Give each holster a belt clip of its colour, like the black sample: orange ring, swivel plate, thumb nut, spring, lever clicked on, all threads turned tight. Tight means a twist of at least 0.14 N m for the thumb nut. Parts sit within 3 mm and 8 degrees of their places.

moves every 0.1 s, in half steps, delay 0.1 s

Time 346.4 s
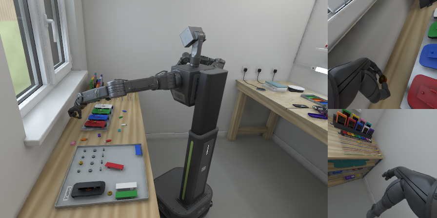C524 R540610688501600500434500575080t513489603i520590604m505589605r492534555l482533550e632575669 L369662541500600499591500459008t515476590i515448592m506463554r492465549l482466545e450587495

hold
hold
hold
hold
hold
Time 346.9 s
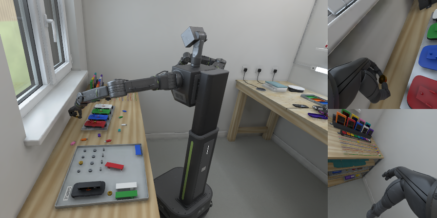C524 R541610687500600500434500576080t513489603i520590604m505589605r492534555l482533550e631575669 L370661540500600500591500459008t515476590i515448592m506463554r492465549l482466545e450587496

hold
L515490511501512502500
L526484528500528500500
L543482550500548500500
L556484563500564500500
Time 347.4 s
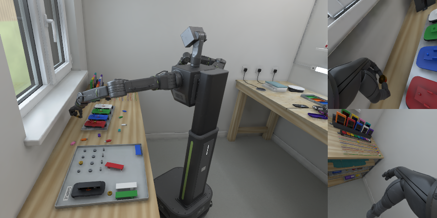C524 R540610687500600500435500576080t513489603i520590604m505589605r492534555l482533550e632575669 L371660542500600500589500454008t515476590i515448592m506463554r492465549l482466545e450587495

L565488573502574499500
L569492578502580499500
L570500579502580499500
L570508579502580499500
L565516576502578499500
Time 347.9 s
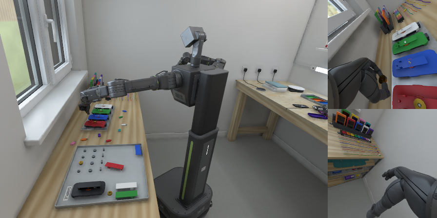C524 R540610687500600500434500576080t513489603i520590604m505589605r492534555l482533550e631575669 L383659556500600500557500417008t515476590i515448592m506463554r492465549l482466545e450587495

L561526569502572499500
L547530552502554499500
L533532535502536499500
L517522517
hold
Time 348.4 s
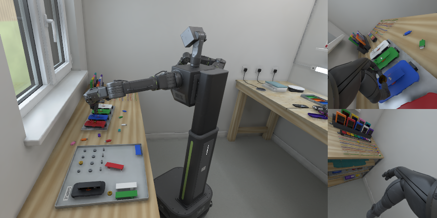C524 R540610687500600500434500576080t513489603i520590604m505589605r492534555l482533550e631575669 L394664569500600500515500401008t515476590i515448592m506463554r492465549l482466545e447591501

hold
hold
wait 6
L503500500
L503504503
L501508507500500503500
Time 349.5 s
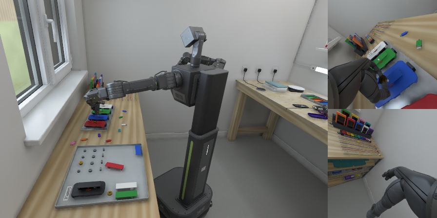C524 R540610687500600500434500576080t513489603i520590604m505589605r492534555l482533550e632575669 L395665570501600500512500401008t515476590i515448592m506463554r492465549l482466545e447592503

L502508509
L501510507
L504512505
L501512502i501505498r500499499l500499499
L503510500
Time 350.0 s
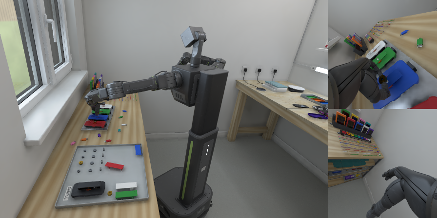C524 R540610687500600500434500576080t513489603i520590604m505589605r492534555l482533550e632575669 L395668571499600500512500401008t515476590i515448592m506463554r492465549l482466545e446593504

L502508499
L502506499
hold
L502502499
hold
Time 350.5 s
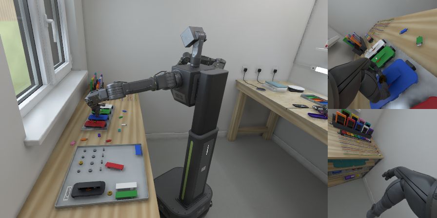C524 R540610687500600500434500576080t513489603i520590604m505589605r492534555l482533550e632575669 L395670571499600500512500401008t515476590i515448592m506463554r492465548l482465544e446594505

hold
L503500500
hold
hold
hold
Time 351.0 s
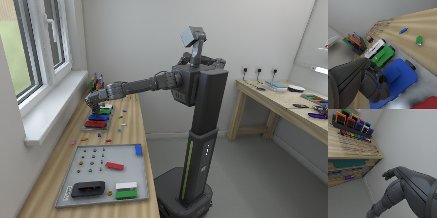C524 R540610687500600500434500576080t513489603i520590604m505589605r492534555l482533550e632575669 L395670571499600500512500401008t515476590i515448592m506463554r492465548l482465544e446594505

Lt499498499i500504498
Lt500499500i500501500
Lt500501500i500499500
Lt500502500i500499500
L502498499t500502500i500498500
Lt500503500i500498500
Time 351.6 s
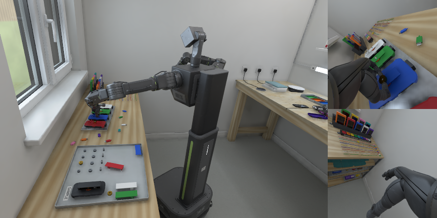C524 R540610687500600500434500576080t513489603i520590604m505589605r492534555l482533550e632575669 L395670571499600500512500401010t514477591i515446592m506463554r492465548l482465544e446594505

Lt500505500i500494499m500500501r500500501l500500501
Lt499503500m500501504r500500503l500501503
Li499496500m500501506
Lm500500505r500500503l501502504
Lm500500504
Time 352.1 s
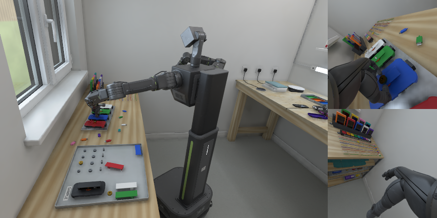C524 R540610687500600500434500576080t513489603i520590604m505589605r492534555l482533550e632575669 L395670571499600500512500401017t514481591i515440591m506464558r492465551l482466546e446594505

L503496497r500500502
L502494496499498498500l500500501
Lr500500501l500500501
Lr500501501
L502496499500498500500
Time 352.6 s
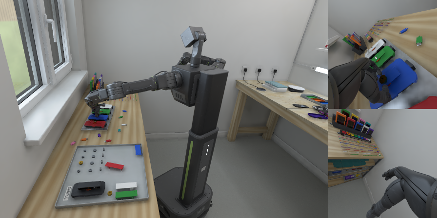C524 R540610687500600500434500576080t513489603i520590604m505589605r492534555l482533550e632575669 L395670571500600500512500401017t513481591i514440592m506464562r492465554l482467549e446594505

Lr500501501
hold
Lr500500501
Lt501495500i501505500r500500501
hold
Li501505500
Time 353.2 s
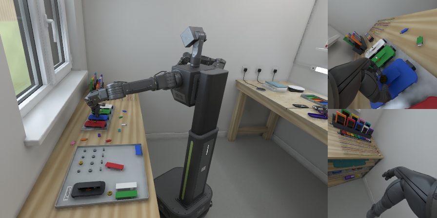C524 R540610687500600500434500576080t513489603i520590604m505589605r492534555l482533550e632575669 L395669571500600500513500401014t514479591i514442592m506464562r492466555l482467550e446594504

Li500505500
Lt500499500i500505500
Lt500498500i500501500
Lt500501499i500502499
Lt500499499i501504498m500500499r500500499l500500499
Lt500497498i501506497m500500497r500500497l500500498
Ll501500498
Lt501497499m500500497r500500498l501500498
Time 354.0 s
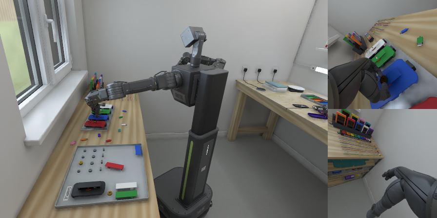C524 R540610687500600500435500576080t513489603i520590604m505589605r492534555l482533550e632575669 L395670571500600500513500401008t514476590i515448592m506464560r492466554l482467548e446594504

Lm500500497r500500498l501500498
Lr500500498l500500498
Lt500497499m500500497r500500498l500500498
hold
Lm500499498r500499498l500499499
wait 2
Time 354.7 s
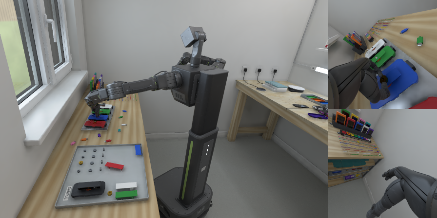C524 R540610687500600500434500576080t513489603i520590604m505589605r492534555l482533550e632575669 L395669571500600500513500401008t514475590i515447592m506463554r492466550l482467545e446594504

hold
Lr499499499l500499499
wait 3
Li500501499m500500501r500500501l500500501
Lt500502500i500496500m500500502r500501502
Lt501503500i500495500l500501502
Lm500500502r500500502
Lm500500502r500500502l501500502
Lt501500500m500500502
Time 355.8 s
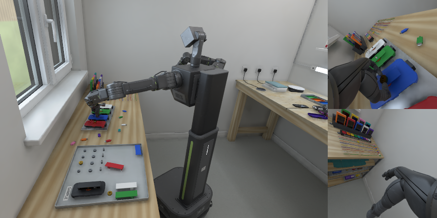C524 R540610687500600500434500576080t513489603i520590604m505589605r492534555l482533550e632575669 L395669571500600500513500401012t515478590i515443592m506463556r491465550l482466546e446594504

Li500501500r500500501
Lt501497500i500504500m500500501r500500501
Lt500495499i501507499m500500501l500501501
Lt500493498i501509498m500500501r500500501
Lt498494498
Lm500500501
